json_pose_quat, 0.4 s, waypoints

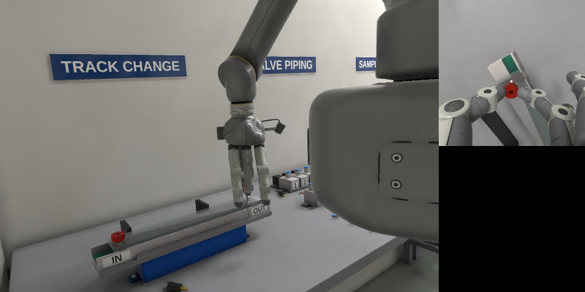R 434 -301 133, 0 0 -100, -54 84 0, 16, tips 0 -22 174, 30 95 176, 0 18 177, -30 98 175. Base. Camera 111 346 361, 51 -84 -17, -86 -51 -7
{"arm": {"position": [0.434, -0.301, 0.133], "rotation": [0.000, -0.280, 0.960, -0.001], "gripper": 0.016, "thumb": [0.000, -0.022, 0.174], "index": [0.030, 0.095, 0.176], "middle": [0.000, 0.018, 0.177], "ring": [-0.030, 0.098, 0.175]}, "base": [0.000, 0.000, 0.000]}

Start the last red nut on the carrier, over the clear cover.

{"arm": {"position": [0.433, -0.302, 0.130], "rotation": [-0.001, -0.278, 0.960, -0.001], "gripper": 0.002, "thumb": [0.000, 0.004, 0.163], "middle": [0.000, -0.022, 0.156], "ring": [-0.030, 0.098, 0.176]}}
